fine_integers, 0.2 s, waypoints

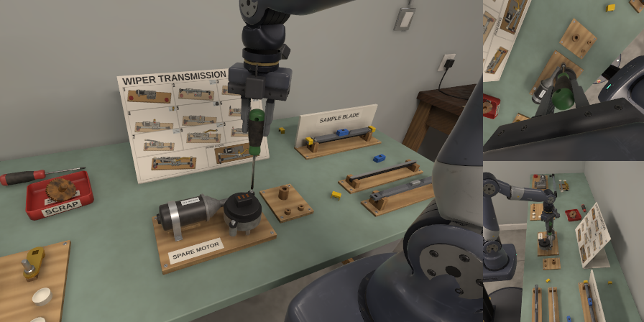R 418 114 1106, -1 0 -100, -64 -77 0, 33. Base. Camera -22 348 1359, 75 -35 -56, -40 -92 4
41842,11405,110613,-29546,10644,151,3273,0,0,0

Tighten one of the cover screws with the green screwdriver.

41887,11470,109774,-29301,11137,244,2386,-1,4,1
